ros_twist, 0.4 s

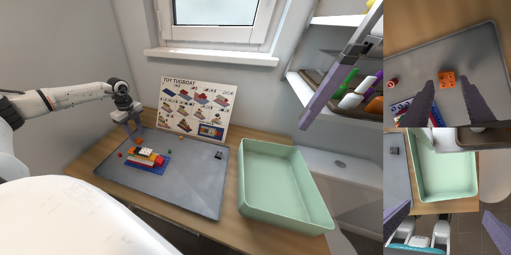R 426 -112 359, 0 0 -100, 0 -100 0, 128. L 402 535 57, 0 0 -100, 100 3 0, 46. Base. Head 31 40. Camera 142 44 512, 65 40 -64, 52 -85 0

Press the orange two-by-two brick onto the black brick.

right_twist: {linear: {x: 0.000, y: 0.000, z: 0.000}, angular: {x: 0.00, y: 0.00, z: 0.00}}
right_gripper: {position: 0.128}
left_twist: {linear: {x: -0.001, y: -0.002, z: -0.041}, angular: {x: 0.00, y: 0.00, z: -0.02}}
left_gripper: {position: 0.046}
cmd_vel: {linear: {x: 0.000, y: 0.000}, angular: {z: 0.000}}
head: {pan: 0.00, tilt: 0.00}
